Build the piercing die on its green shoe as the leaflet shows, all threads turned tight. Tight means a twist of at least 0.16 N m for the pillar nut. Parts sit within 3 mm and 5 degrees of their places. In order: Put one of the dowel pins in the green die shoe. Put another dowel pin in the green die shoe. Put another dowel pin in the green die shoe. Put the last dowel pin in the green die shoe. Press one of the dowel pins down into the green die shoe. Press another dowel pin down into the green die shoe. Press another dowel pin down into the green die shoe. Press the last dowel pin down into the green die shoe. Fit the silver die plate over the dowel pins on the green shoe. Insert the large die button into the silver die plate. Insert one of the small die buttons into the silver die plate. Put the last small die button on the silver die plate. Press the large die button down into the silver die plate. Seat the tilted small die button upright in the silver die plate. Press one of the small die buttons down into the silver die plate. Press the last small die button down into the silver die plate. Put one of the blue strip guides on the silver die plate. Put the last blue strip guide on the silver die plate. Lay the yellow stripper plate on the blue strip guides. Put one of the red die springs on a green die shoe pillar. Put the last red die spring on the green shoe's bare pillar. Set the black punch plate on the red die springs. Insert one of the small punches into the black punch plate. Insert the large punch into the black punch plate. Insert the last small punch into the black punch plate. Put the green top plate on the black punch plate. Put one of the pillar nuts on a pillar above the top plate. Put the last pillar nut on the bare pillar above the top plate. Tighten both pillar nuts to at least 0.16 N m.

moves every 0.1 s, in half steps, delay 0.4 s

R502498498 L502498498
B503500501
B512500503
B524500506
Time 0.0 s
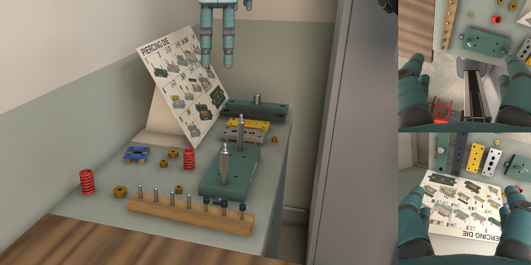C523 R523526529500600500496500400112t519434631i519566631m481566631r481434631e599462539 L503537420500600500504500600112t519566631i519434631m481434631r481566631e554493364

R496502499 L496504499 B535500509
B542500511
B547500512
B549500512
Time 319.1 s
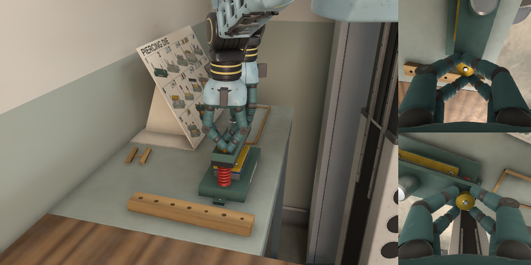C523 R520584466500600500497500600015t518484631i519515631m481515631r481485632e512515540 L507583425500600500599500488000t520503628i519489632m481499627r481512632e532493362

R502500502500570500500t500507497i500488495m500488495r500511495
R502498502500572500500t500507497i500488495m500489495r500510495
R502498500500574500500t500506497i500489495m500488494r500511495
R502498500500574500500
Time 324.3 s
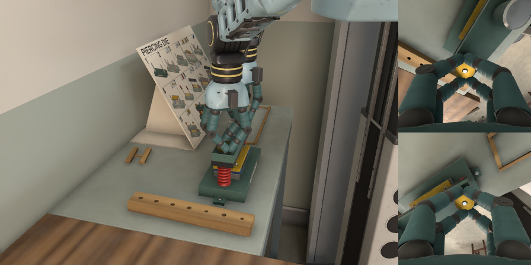C523 R520584466501600500573499569000t519491630i519506630m481509631r481499628e515521542 L507584425500600500597500523000t520505629i519493630m481497629r481507630e533494362

L502500502r500493497
hold
hold
hold
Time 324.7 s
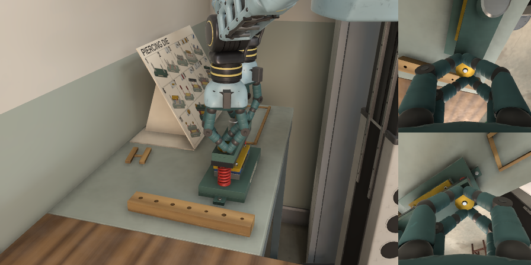C523 R520584466500600500573499569000t519491630i519506630m481508631r481499628e515521542 L507584425500600501600500498000t520502628i519491631m481500627r481509631e532494362

Rt500502499m500498499
Rt500501500i500499500m500499500r500499501 Lt499504501i500503498m500496501r500497498
Rt500499500i500501500m500501500r500499500 Lt499511502i500495500m500488503r500505500
Rt500497500i500503500m500503500r500497500 Lt499516503i500489501m500482504r500511501
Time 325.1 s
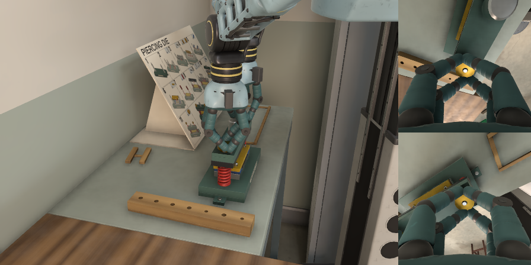C523 R520584466501600500572499569000t519491630i519506630m481508631r481499628e515521542 L507584425500600501600500508000t520503628i519492631m481499627r481508630e533494362

Rt500495500i500505500m500505500r500495500 Lt499518503i500488501m500480504r500512501
Rt500487500i500515501m500513500r500482502 Lt499519504m500477505
Rt500490500i500519501r500477503 Lt499508501m500483503
Rt499495500i500520501m500507499r500474504 Lt500501500m500495501r500501500
Ri500508500r500481502 Lt500498500m500501500
Ri500500501r500497501
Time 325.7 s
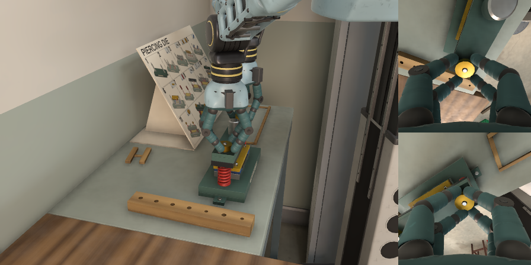C523 R520585466501600501572499569004t519487631i519506629m481512631r481498627e515521542 L507584425500600501600500508021t519519631i519482631m481485630r481519631e533494362

Ri500496500r500504500
Ri500497500r500506500 Lm500502500
R502496502i500498500 L502496502
R502478502 L502478502
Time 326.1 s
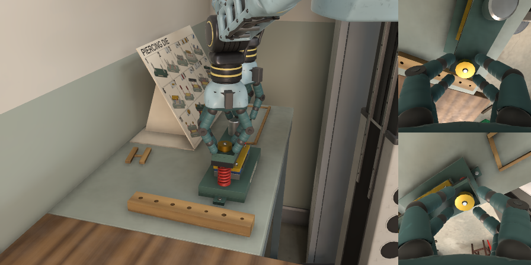C523 R520585466501600500573499569030t518479631i519525630m481521631r481473631e515521542 L507584425500600501600500508027t519522631i519479631m481477632r481521631e533494362

R503452504498500502500 L502452500
R507428521 L507428483
R515414542 L514414461
R520418566 L521418438498500500500
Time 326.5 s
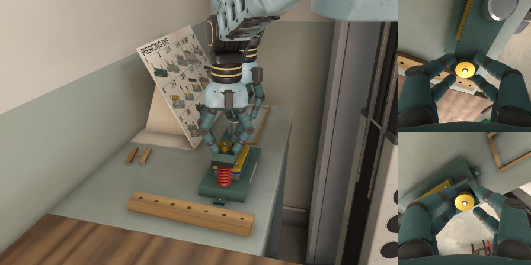C523 R520584466501600501573499569026t518479631i519522631m481521631r481478631e515521542 L507584425500600501600500508026t519521631i519479631m481479631r481521631e533494362

R527428579 L525428425
R525446579 L523446426
R523462569 L520460436
R515476546 L514476457
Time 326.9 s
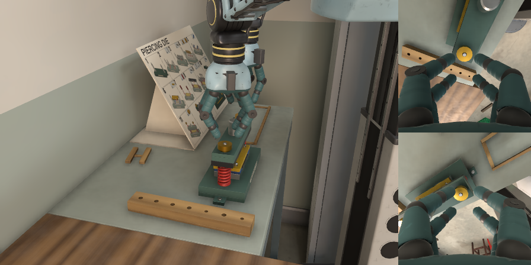C523 R520575469499600500573501569026t518479631i519521631m481521631r481479631e514518545 L508575423500600501600500508026t519521631i519479631m481479631r481521631e538491358

R508488525
L503496493
hold
hold
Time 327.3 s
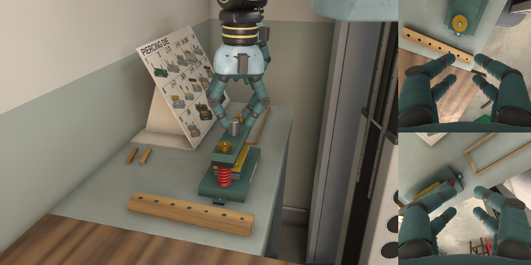C523 R524564482499600499573501569026t518479631i519521631m481521631r481479631e515513557 L512564410499600501600501508026t519521631i519479631m481479631r481521631e555489350

hold
hold
hold
hold
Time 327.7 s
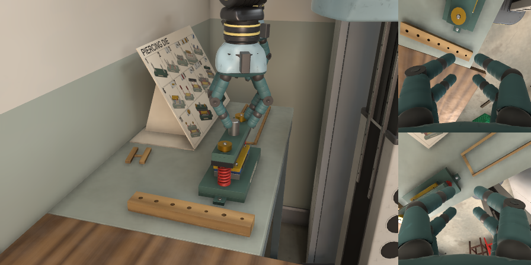C523 R525563483500600500573500569026t518479631i519521631m481521631r481479631e516512559 L512563408500600500600500508026t519521631i519479631m481479631r481521631e558490349

hold
hold
hold
hold
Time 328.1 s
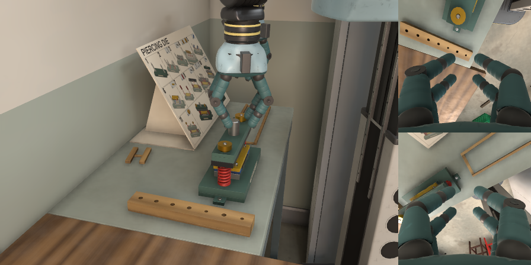C523 R525563483500600500573500569026t518479631i519521631m481521631r481479631e516512559 L512563408500600500600500508026t519521631i519479631m481479631r481521631e558490349

hold
hold
hold
hold
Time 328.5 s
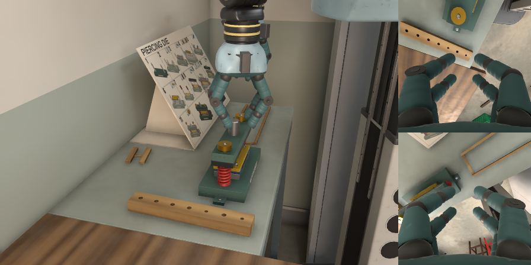C523 R525563483500600500573500569026t518479631i519521631m481521631r481479631e516512559 L512563408500600500600500508026t519521631i519479631m481479631r481521631e558490349

done
